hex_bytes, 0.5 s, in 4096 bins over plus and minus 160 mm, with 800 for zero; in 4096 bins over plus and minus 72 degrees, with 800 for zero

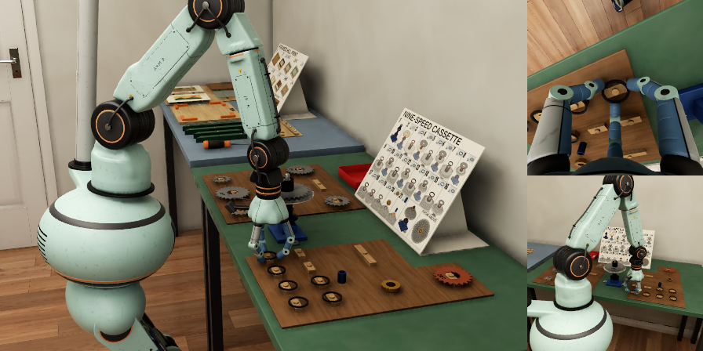R 3 699 1416, -1 100 0, 61 0 79, 38, tips 0 -26 146, 24 14 147, -24 14 146. Base. Camera 718, 0 33 94, 100 1 0

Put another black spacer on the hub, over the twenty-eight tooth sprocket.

8458AE4EA7F17F97C6D5E800800800800800800800800800800800800
